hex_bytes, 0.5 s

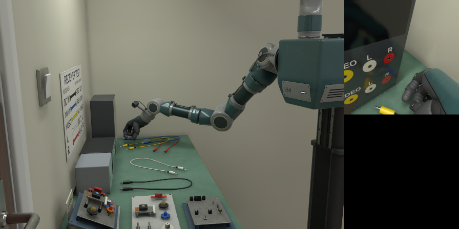R -219 465 1594, -34 90 -27, -62 0 79, 12, tips 17 28 107, 17 66 108, 6 44 74, -10 40 66, -21 39 60. Base. Camera 495, 0 21 98, 100 1 0

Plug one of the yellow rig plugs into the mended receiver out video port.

7AD803961800800800E1F800800800800800800800800800800800800800800800800800800
